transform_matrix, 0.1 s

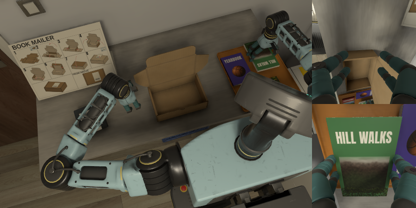R 557 -403 934, 0 0 -100, 2 100 0, 103, tips 19 -59 132, 19 60 132, -19 61 132, -19 -59 132. L 430 260 1078, 25 -13 -96, 97 7 25, 58, tips 19 37 131, 19 -37 131, -19 -36 131, -19 37 131. Base. Camera -66 210 1977, 44 -4 -90, -26 -96 -9
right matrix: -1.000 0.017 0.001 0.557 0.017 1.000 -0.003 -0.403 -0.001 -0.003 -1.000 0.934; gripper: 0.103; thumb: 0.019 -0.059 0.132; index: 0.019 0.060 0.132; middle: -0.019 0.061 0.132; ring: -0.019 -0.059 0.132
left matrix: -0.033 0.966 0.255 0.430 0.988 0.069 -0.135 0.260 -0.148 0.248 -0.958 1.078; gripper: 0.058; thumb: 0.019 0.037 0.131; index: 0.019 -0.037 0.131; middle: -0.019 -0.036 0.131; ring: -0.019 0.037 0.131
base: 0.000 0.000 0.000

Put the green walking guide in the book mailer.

right matrix: -1.000 0.016 -0.002 0.556 0.016 1.000 -0.001 -0.403 0.002 -0.001 -1.000 0.958; gripper: 0.088; thumb: 0.019 -0.020 0.133; index: 0.019 0.000 0.125; middle: -0.019 0.000 0.126; ring: -0.019 0.001 0.126
left matrix: -0.033 0.966 0.257 0.429 0.988 0.070 -0.135 0.261 -0.148 0.249 -0.957 1.078; index: 0.019 -0.037 0.130; middle: -0.019 -0.037 0.131
